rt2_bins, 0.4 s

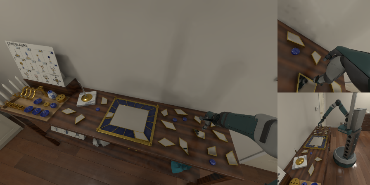R 537 317 854, -7 1 -100, 88 47 -6, 42, tips 15 8 125, 15 86 126, 6 43 75. Base. Head 57 46. Camera -16 241 1514, 38 59 -72, 84 -54 0

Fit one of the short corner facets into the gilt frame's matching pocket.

0 153 66 125 109 107 140 149 128 129 128 128 127 128 128 128 128 128 128 128 128 128
